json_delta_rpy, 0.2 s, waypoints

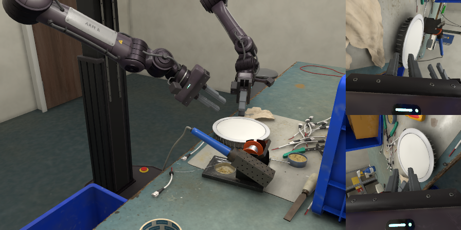R 477 -115 112, 71 41 -57, -50 -28 -82, 19. L 498 20 48, 30 -83 -47, 16 -44 88, 19. Camera 853 -907 471, -51 75 -41, 83 56 -1

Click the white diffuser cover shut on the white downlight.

{"right": {"position": {"x": -24.9, "y": -16.9, "z": 30.0}, "rotation": {"roll": 0.1, "pitch": -0.4, "yaw": 0.0}, "grip": 0.54}, "left": {"position": {"x": -8.5, "y": 30.3, "z": 30.0}, "rotation": {"roll": -0.2, "pitch": 0.1, "yaw": -0.2}, "grip": 0.54}}
